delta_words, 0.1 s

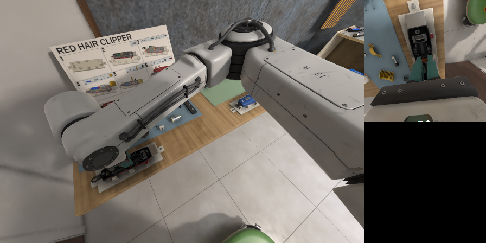R -181 395 129, 0 100 -1, 50 0 -87, 15. Base. Head -28 54. Camera 1301, 0 81 58, 100 0 0

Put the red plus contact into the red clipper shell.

R down 2 tipaway 0 close 6 B500500500
